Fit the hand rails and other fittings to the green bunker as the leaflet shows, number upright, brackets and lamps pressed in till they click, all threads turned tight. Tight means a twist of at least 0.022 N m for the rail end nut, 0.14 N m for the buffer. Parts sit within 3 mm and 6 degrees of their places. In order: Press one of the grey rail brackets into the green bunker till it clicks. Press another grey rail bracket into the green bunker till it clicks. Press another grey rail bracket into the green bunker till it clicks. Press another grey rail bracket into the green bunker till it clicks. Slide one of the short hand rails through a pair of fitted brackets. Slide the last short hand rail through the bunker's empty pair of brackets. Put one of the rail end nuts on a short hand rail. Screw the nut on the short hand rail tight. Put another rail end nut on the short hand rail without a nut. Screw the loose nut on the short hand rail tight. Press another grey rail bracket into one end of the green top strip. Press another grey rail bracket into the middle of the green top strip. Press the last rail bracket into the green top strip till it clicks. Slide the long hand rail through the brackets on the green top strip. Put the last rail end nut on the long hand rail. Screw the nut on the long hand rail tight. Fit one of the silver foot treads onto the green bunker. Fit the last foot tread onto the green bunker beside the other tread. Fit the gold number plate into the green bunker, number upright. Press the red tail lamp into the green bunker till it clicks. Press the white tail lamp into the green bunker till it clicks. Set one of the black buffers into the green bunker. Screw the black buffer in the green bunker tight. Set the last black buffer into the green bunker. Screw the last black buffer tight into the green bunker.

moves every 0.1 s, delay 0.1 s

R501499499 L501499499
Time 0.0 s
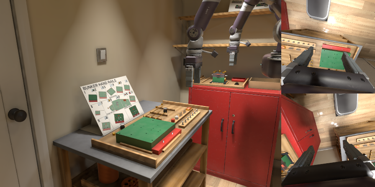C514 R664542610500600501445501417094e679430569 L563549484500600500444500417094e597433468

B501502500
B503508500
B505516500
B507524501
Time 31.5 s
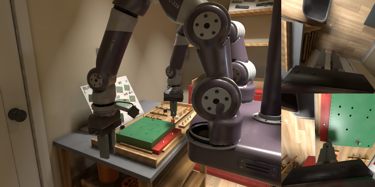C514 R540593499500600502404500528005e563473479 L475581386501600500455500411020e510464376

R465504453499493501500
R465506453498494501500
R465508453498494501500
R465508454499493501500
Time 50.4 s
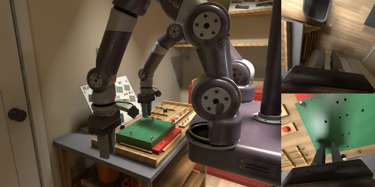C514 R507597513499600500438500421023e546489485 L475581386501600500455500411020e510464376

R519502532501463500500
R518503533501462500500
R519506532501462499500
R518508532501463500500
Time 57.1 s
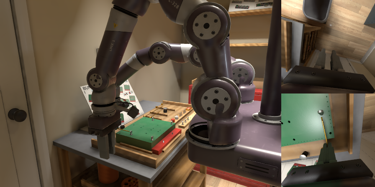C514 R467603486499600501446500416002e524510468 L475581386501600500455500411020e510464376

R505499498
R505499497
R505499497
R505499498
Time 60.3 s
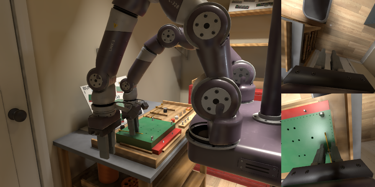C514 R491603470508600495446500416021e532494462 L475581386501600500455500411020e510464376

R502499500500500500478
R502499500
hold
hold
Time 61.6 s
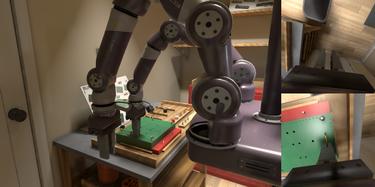C514 R494603469499600501446500416002e534489460 L475581386501600500455500411020e510464376

R506499497
R510499494
R514499491
R516500490
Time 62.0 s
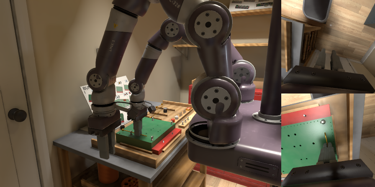C514 R496603467499600501446500416002e534488459 L475581386501600500455500411020e510464376

R512499492
R508499495
R505499498
R504499498
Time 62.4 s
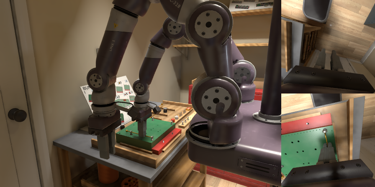C514 R500603464499600501446500416002e536486457 L475581386501600500455500411020e510464376

hold
R503499499
hold
hold
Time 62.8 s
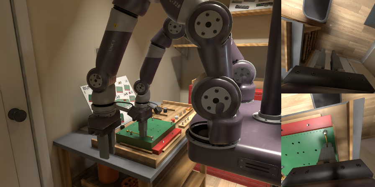C514 R501603464499600500446500416002e536486457 L475581386501600500455500411020e510464376

hold
R502500500
R504500499
R506500497
R507500496
R506499497
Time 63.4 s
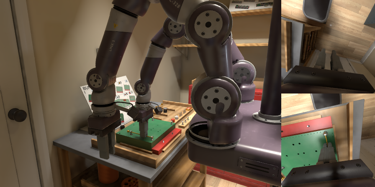C514 R502603463499600500446500416002e537485457 L475581386501600500455500411020e510464376

R504499498
R503500499
hold
hold
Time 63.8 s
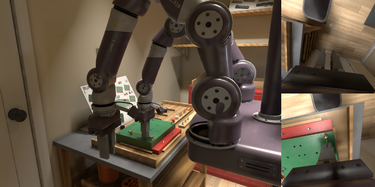C514 R504603462499600500446500416002e537485456 L475581386501600500455500411020e510464376

R501500500500500500519
hold
hold
hold
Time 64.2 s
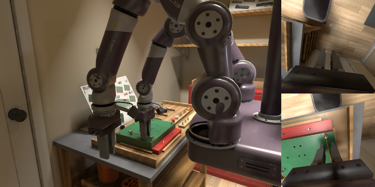C514 R504603462499600500446500416021e537485456 L475581386501600500455500411020e510464376

R501495500
R501489500
R503486510500495500500
R506486528500486500500
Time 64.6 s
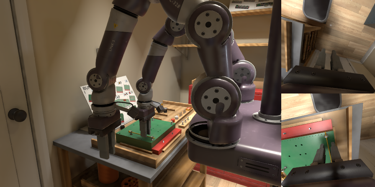C514 R504600462499600500447500415021e538483456 L475581386501600500455500411020e510464376

R510490543500479500500
R512495552501475500500
R512499556501474500500
R512500557501475500500
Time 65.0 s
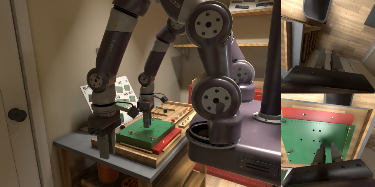C514 R507597482499600501476500403021e542481465 L475581386501600500455500411020e510464376

R512500557502475500500
R512499557502474500500
R513499557502474500500
R513500558502475500500
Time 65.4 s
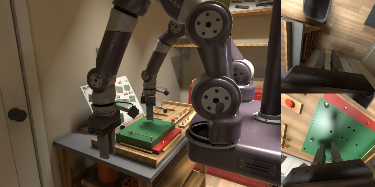C514 R512597506499600501514501401021e546484479 L475581386501600500455500411020e510464376

R512502557502475500500
R512505557501474500500
R512508556501474500500
R511511556502475501500
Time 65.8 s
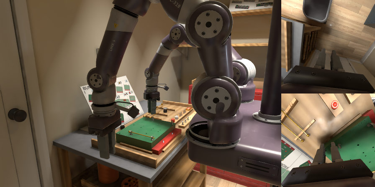C514 R516599531498600501550502413021e550491493 L475581386501600500455500411020e510464376

R511513555502475501500
R512514554502475500500
R510513545502479500500
R507512530502485501500
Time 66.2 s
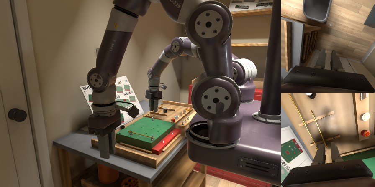C514 R520604555498600501578503437021e553505506 L475581387501600500455500411020e510464376

R504509517502492501500
R501505506501497500500
R500502501
R500500499
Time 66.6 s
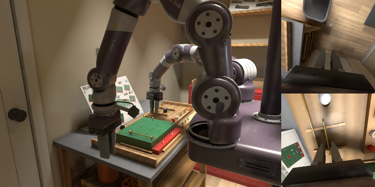C514 R521608561497600502584504446021e554513510 L475581387501600500455500411020e510464376

hold
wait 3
R500499498
hold
hold
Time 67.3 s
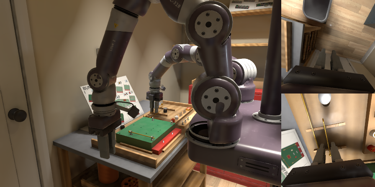C514 R521608561497600502584504446021e554514510 L475581387501600500455500411020e510464376

R500498499
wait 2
R500504499500499500500
R500509499
R500512499500499500500
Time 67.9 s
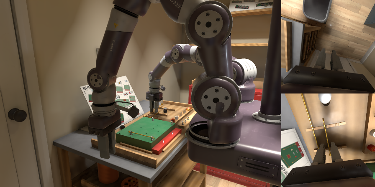C514 R521609561497600502584504446021e554514510 L475581387501600500455500411020e510464376

R500512499
R500508500
R500505499501500500478
hold
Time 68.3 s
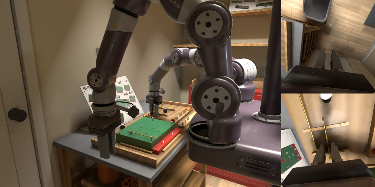C514 R520614561497600502585504447021e554518511 L475581387501600500455500411020e510464376

hold
hold
R500497500
R500492500
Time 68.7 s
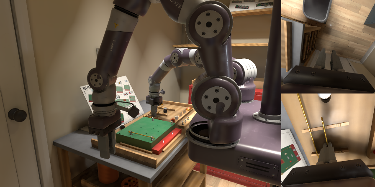C514 R520615561497600503584504446002e553519511 L475581387501600500455500411020e510464376

R500486499500501501500
R498477495500510500500
R494469491499522500500
R485470482499531500500
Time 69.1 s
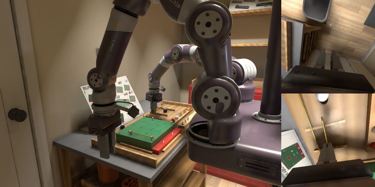C514 R520609560497600503581504441002e554514510 L475581387501600500455500411020e510464376

R478475472499537500500
R474480467498539499500
R472484466498540500500
R471488466498540500500
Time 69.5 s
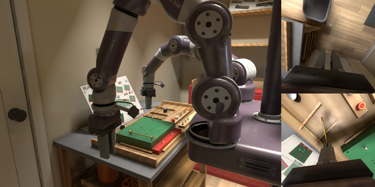C514 R510598548498600503534503406002e549503503 L475581386501600500455500411020e510464376

R471491466498540500500
R473498467499540500500
R477506471499539500500
R486516482499533500500
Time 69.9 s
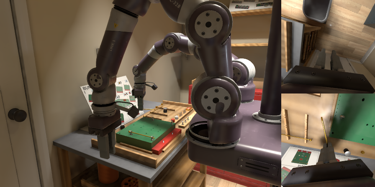C514 R498596534500600502475502403002e543500495 L475581386501600500455500411020e510464376

R495522493499526501500
R500516498499515501500
R501505500
hold
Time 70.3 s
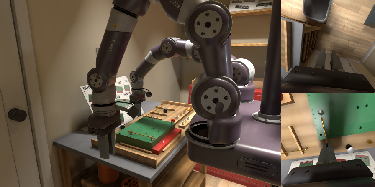C514 R495603530500600501446500416002e539505493 L475581387501600500455500411020e510464376

hold
hold
hold
hold
hold
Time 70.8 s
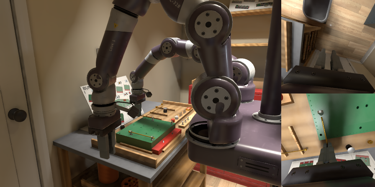C514 R495603531500600500446500416002e539506494 L475581386501600500455500411020e510464376

hold
R502499498
R504499497
R505499497
R505499497
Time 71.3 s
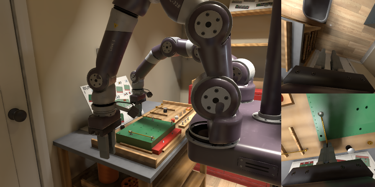C514 R496603530500600500446500416002e539505493 L475581386501600500455500411020e510464376

R504499497
R503499498
R503499498
R503499498
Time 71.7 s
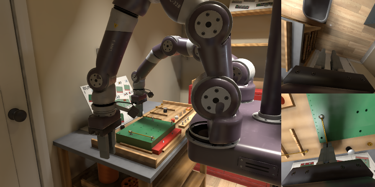C514 R498603529500600500446500416002e540504493 L475581386501600500455500411020e510464376

hold
hold
hold
R505499497
R510499493
